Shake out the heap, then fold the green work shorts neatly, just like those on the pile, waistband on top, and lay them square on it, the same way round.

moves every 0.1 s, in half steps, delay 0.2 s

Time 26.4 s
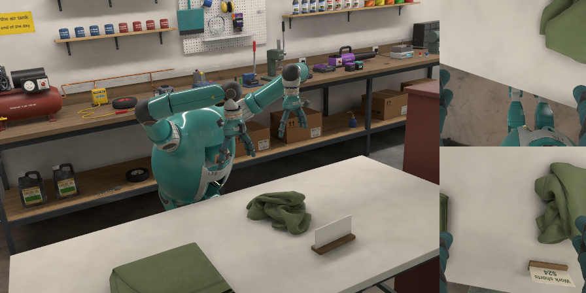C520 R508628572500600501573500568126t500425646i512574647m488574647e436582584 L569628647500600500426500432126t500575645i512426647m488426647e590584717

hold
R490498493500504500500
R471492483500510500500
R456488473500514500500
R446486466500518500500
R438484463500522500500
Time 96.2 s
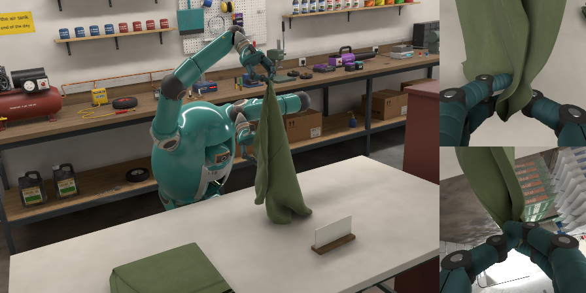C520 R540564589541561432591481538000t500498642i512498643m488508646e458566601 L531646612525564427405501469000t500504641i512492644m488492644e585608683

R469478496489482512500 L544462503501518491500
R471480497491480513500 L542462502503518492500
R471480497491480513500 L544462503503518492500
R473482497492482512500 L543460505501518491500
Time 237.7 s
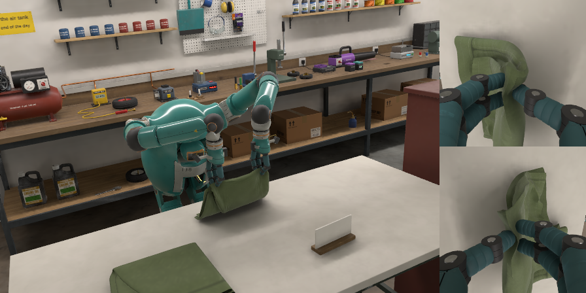C520 R488654589497600507456493589000t500494642i512511645m488511645e420610602 L532653610496600507544507410003t500508642i512487645m488488645e549581678

R493454510491500496500 L496456509492500494500e507478526
R496456507491500496500 L496456507491500496500e513488523
R498458506491500496500e488466507 L497458505491500496500
R498460506491500496500e486460510 L498460506491500496500e501486510
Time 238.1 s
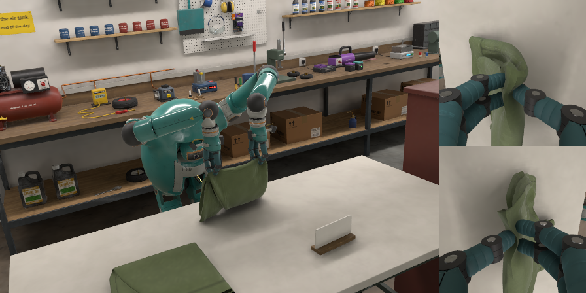C520 R487644591501600499456501590000t500494642i512511645m488510645e416605602 L531644612500600499544499410003t500508642i512487645m488488645e551576683

R497458505492500494500e486464510 L497458505491500496500e507490522
R497464505492500494500 L498462506491500496500e512498518
R499456504491500496500 L498456503491500496500
R498460503491500496500 L498462503492500494500
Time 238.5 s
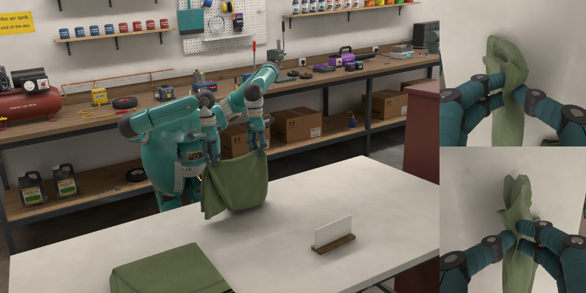C520 R487635592504600493456509589000t500494642i512511645m488510645e414598604 L530635612503600492544491410003t500508642i512487645m488488645e553574688

R498462503492500494500 L498462503492500494500e504492515
R498464503491502496500t500522486 L498462503491500496500e511500512
R499466502491502496500 L499466502491500496500e512504511
R499468502491500496500 L501468503491500496500e512504508
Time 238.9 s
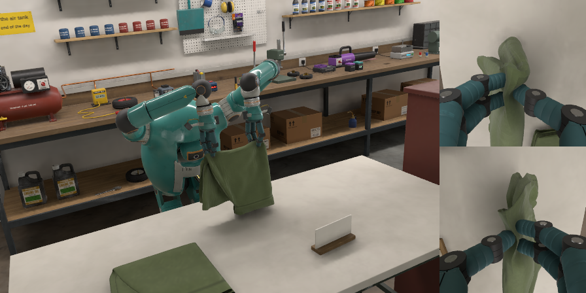C520 R487627592507599486457516589000t500494642i512511645m488510645e412594606 L530626613507599485543484411003t500508642i512487645m488488645e554572691

R499468502491500496500 L499470502491500496500e506500509
R499472502493500496500 L500472500493500496500e502496508
R500476500495500497500 L500474500495500497500e501498503
R501474498492500497500 L499474497494500498500e502500504
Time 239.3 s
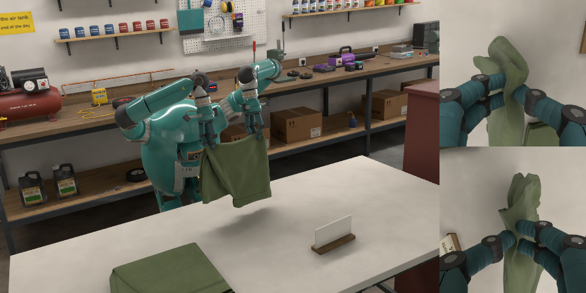C520 R487620592510597480458523588000t500494642i512511645m488510645e411591607 L530620613510597479543477412003t500508642i512488645m488488645e555572693

R501476498494500498500 L501478498494500498500i500520491e503502502
R501476498495500497500 L501476498495500497500e503502502
R502478497493500496500 L502478497493500496500e503502499
R501482496494500498500 L502482497495500497500e504504501
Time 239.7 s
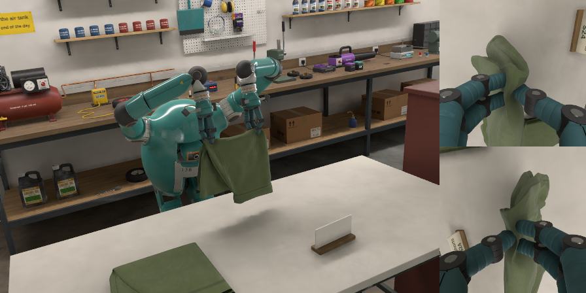C520 R487614592512596475458528586000t500494642i512511645m488510645e411588608 L530615613512596475542472414003t500508643i512488645m488488645e556573693

R501482496494500498500 L503482495494500498500e503504499
R503482495495500497500 L503482495494500498500
R503486495495500497500 L503486495495500497500
R502490497 L501490496495500497500
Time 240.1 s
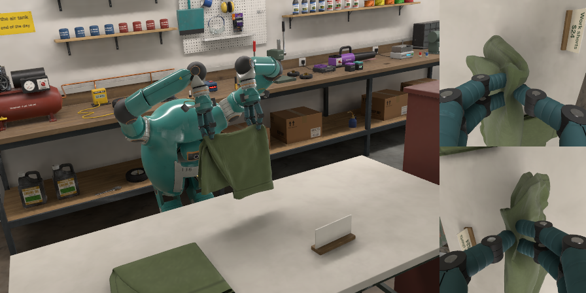C520 R487611590514595471459532585000t500494642i512511645m488510645e411586609 L531611612514595471542468415003t500508643i512488645m488488645e556573693

R500496500498500499500
R500500500
hold
L499498502
